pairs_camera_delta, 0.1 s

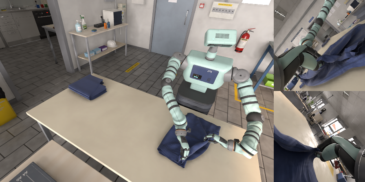R 255 374 791, -19 97 17, 14 20 -97, 0, tips 14 38 102, 19 49 105, 5 47 105. L 443 316 889, -55 43 71, 65 75 5, 0, tips 15 -37 102, 18 -48 105, 5 -48 105. Base. Camera 811, 5 -80 -60

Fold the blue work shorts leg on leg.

R: position x=+6 y=+13 z=+3 rotation rx=-0.7 ry=+0.0 rz=+2.0 thumb thumb_x=+4 thumb_y=+29 thumb_z=-18 index index_x=-3 index_y=-26 index_z=-14 middle middle_x=+0 middle_y=-10 middle_z=-6 | L: position x=+3 y=+11 z=+3 rotation rx=+1.7 ry=-1.6 rz=+1.5 thumb thumb_x=+4 thumb_y=-29 thumb_z=-18 index index_x=-2 index_y=+25 index_z=-13 middle middle_x=-1 middle_y=+12 middle_z=-6
